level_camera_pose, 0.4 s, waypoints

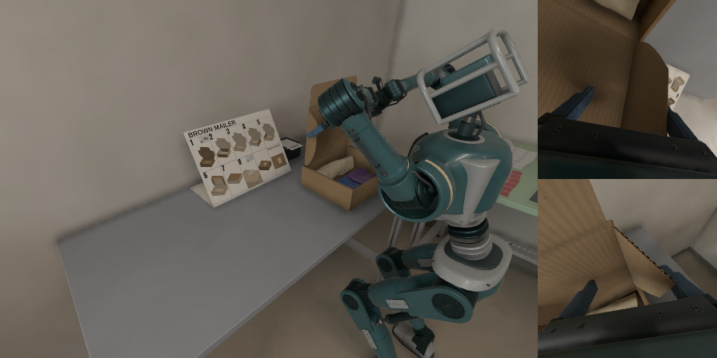R 374 366 1125, -30 64 70, 92 0 40, 108. L 176 366 960, -63 65 43, -57 0 -82, 108. Base. Camera 624, -1 52 86, 100 2 0
R593591531470564570592500540108 L544592490437565543443500418108 B500500500

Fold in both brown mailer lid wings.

R594591531467564569590499544108 L543591489440565547438500421108
